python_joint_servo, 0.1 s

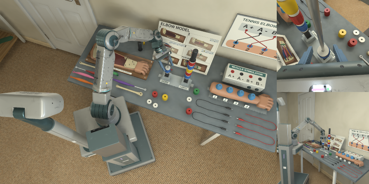R joints 27 46 -36 95 -20 61 -61, 247 -473 158, -67 -20 -71, -28 96 0, 58. Torso joints 505. Base. Camera -359 -167 1324, 39 -5 -92, -30 -95 -8
arm.servo_j([0.472, 0.799, -0.628, 1.666, -0.350, 1.063, -1.062])
arm.gripper.move(0.058)
torso.move(0.505)
base.move(0.000, 0.000, 0.000)

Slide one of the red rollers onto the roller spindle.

arm.servo_j([0.460, 0.808, -0.620, 1.645, -0.341, 1.087, -1.053])
